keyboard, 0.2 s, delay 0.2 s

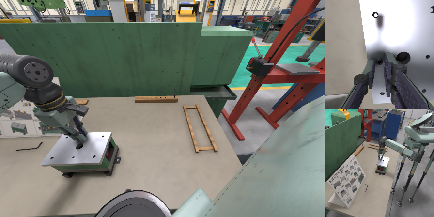R -311 348 239, 0 100 0, -5 0 -100, 15. Base. Camera 504, 0 67 74, 100 0 0

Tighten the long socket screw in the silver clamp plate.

> d2 s2 q24
